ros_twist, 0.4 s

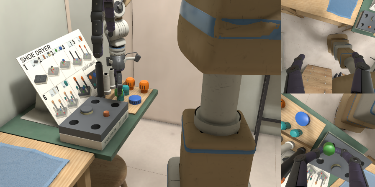R 321 -315 128, 1 0 -100, -25 97 0, 24, tips 0 -18 144, 0 22 146. L 266 222 502, 0 0 -100, 0 -100 0, 126, tips 0 75 146, 0 -74 147. Base. Camera 169 769 666, 5 -89 -45, -100 -6 -1

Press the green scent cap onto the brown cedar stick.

right_twist: {linear: {x: 0.060, y: 0.158, z: 0.025}, angular: {x: 0.00, y: -0.01, z: -0.20}}
right_gripper: {position: 0.009}
right_thumb: {thumb_x: 0.000, thumb_y: 0.000, thumb_z: 0.000}
right_index: {index_x: 0.000, index_y: 0.000, index_z: 0.000}
left_twist: {linear: {x: 0.001, y: 0.002, z: -0.001}, angular: {x: 0.00, y: 0.00, z: 0.00}}
left_gripper: {position: 0.126}
left_thumb: {thumb_x: 0.000, thumb_y: 0.000, thumb_z: 0.000}
left_index: {index_x: 0.000, index_y: 0.000, index_z: 0.000}
cmd_vel: {linear: {x: 0.000, y: 0.000}, angular: {z: 0.000}}
